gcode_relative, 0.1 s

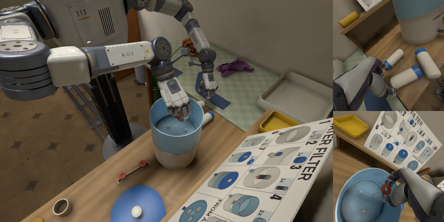R 533 29 310, 0 0 -100, 99 -17 0, 29, tips 15 25 124, 23 69 125, 6 68 125, -10 43 55, -22 42 51. L 417 359 84, -7 -18 -98, -92 39 0, 39, tips 15 -10 124, 15 -84 125, 6 -43 75, -10 -40 66, -21 -39 60. Base. Camera 803 -268 781, -49 44 -75, 68 73 -2

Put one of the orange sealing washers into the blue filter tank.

T1 G91 G1 X0.3 Y11.5 Z0.4 A0.0 B0.0 C0.0 S14.3
T2 G91 G1 X0.0 Y0.0 Z0.0 A0.0 B0.0 C0.0 S39.2
